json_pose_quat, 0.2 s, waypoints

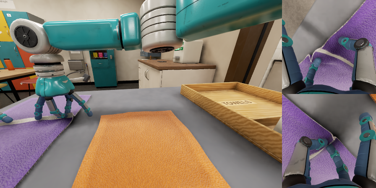R 513 20 27, -1 1 -100, -91 41 1, 0, tips 0 -13 120, 76 0 122, 0 1 119, -76 0 122. L 607 247 16, 0 1 -100, 91 -42 -1, 54, tips 0 33 123, 97 0 108, 0 -34 123, -96 0 108. Base. Camera 157 -48 205, 80 -48 -37, -52 -86 0
{"right": {"position": [0.513, 0.020, 0.027], "rotation": [0.002, 0.541, -0.841, -0.005], "gripper": 0.000, "thumb": [0.000, -0.013, 0.120], "index": [0.076, 0.000, 0.122], "middle": [0.000, 0.001, 0.119], "ring": [-0.076, 0.000, 0.122]}, "left": {"position": [0.607, 0.247, 0.016], "rotation": [0.005, -0.841, -0.540, -0.003], "gripper": 0.054, "thumb": [0.000, 0.033, 0.123], "index": [0.097, 0.000, 0.108], "middle": [0.000, -0.034, 0.123], "ring": [-0.096, 0.000, 0.108]}, "base": [0.000, 0.000, 0.000]}

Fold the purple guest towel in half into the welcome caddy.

{"right": {"position": [0.513, 0.020, 0.026], "rotation": [0.003, 0.537, -0.843, -0.008], "thumb": [0.000, 0.013, 0.101], "middle": [0.000, -0.032, 0.082]}, "left": {"position": [0.608, 0.249, 0.014], "rotation": [0.002, -0.838, -0.546, -0.002], "gripper": 0.045, "thumb": [0.000, 0.027, 0.123], "index": [0.096, 0.000, 0.109], "middle": [0.000, -0.030, 0.124]}, "base": [-0.001, 0.000, 0.000]}
